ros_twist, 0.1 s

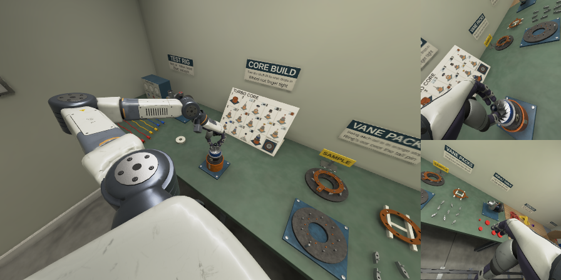R 342 -523 1266, 0 0 -100, 100 0 0, 96, tips 15 -12 123, 21 106 124, 4 106 125, -13 107 122, -28 104 102. L 374 455 1040, 0 0 -100, -93 37 0, 23, tips 15 -28 124, 24 -66 125, 6 -66 125, -10 -40 66, -22 -39 59. Base. Head 57 43. Camera 95 69 1511, 40 61 -69, 84 -54 0

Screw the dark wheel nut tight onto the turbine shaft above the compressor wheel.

right_twist: {linear: {x: 0.000, y: 0.000, z: 0.000}, angular: {x: 0.00, y: 0.00, z: 0.00}}
right_gripper: {position: 0.096}
right_thumb: {thumb_x: 0.000, thumb_y: 0.000, thumb_z: 0.000}
right_index: {index_x: 0.000, index_y: 0.000, index_z: 0.000}
right_middle: {middle_x: 0.000, middle_y: 0.000, middle_z: 0.000}
right_ring: {ring_x: 0.000, ring_y: 0.000, ring_z: 0.000}
right_little: {little_x: 0.000, little_y: 0.000, little_z: 0.000}
left_twist: {linear: {x: 0.000, y: 0.000, z: 0.000}, angular: {x: -0.03, y: 0.02, z: 1.36}}
left_gripper: {position: 0.023}
left_thumb: {thumb_x: 0.000, thumb_y: 0.000, thumb_z: 0.000}
left_index: {index_x: 0.000, index_y: 0.000, index_z: 0.000}
left_middle: {middle_x: 0.000, middle_y: 0.000, middle_z: 0.000}
left_ring: {ring_x: 0.000, ring_y: 0.000, ring_z: 0.000}
left_little: {little_x: 0.000, little_y: 0.000, little_z: 0.000}
cmd_vel: {linear: {x: 0.000, y: 0.000}, angular: {z: 0.00}}
head: {pan: 0.00, tilt: 0.00}
